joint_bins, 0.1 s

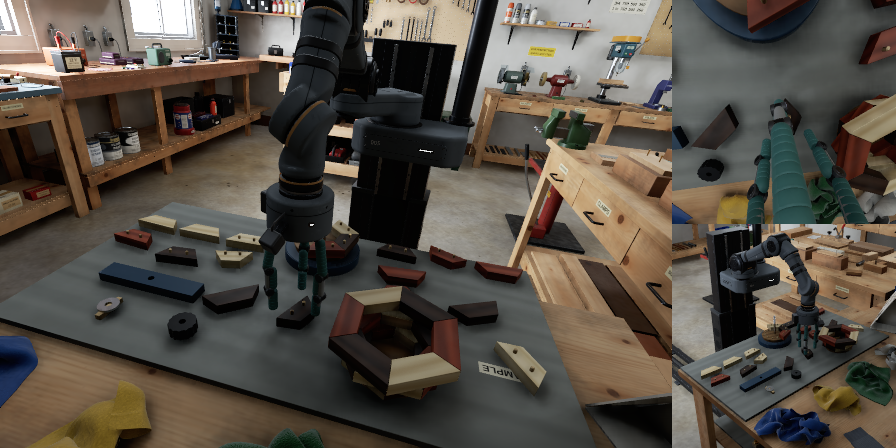R joints 35 -43 54 85 -12 47 134, 616 -32 57, 0 0 -100, -67 74 0, 67. Torso joints 852. Base. Camera 1058 161 459, -85 -26 -47, -33 94 8

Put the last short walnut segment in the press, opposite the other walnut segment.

128 128 130 127 128 126 128 134 128 128 128 128
